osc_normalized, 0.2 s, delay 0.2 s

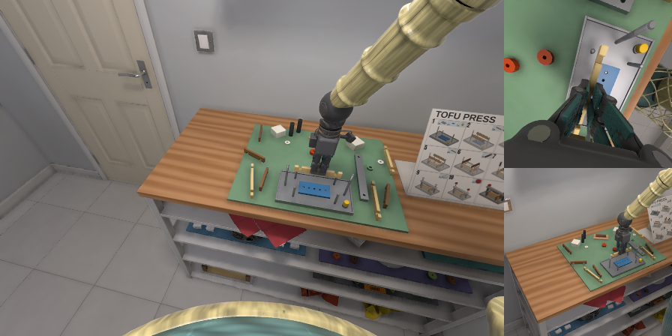R 693 -197 102, 0 0 -100, -98 18 0, 8. Base. Camera 132 3 641, 71 3 -70, 5 -100 0

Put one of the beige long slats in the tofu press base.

[0.004, -0.007, -0.034, 0.000, 0.000, 0.014, 0.99, 0.000, 0.000, 0.000]
